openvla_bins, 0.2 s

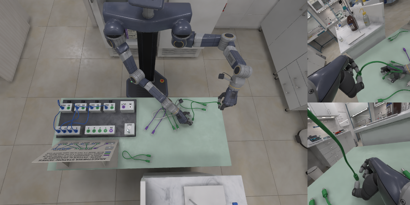R 292 124 1239, 80 12 58, 18 89 -43, 16, tips 17 25 107, 17 69 108, 6 44 74, -10 40 66, -21 39 59. L 399 10 987, -21 34 92, 8 -93 36, 3, tips 18 -33 107, 19 -58 108, 6 -45 63, -10 -43 56, -22 -41 51. Base. Camera 1963, 4 -36 -93

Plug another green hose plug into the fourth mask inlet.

137 132 133 127 129 126 43 128 128 128 128 128 128 128 128 128 128 128 128 128 128 128 128 128 128 128 128 128 0 128 128 128 128 128 128 128 128 128 128 128 128 128 128 128 128 128 128
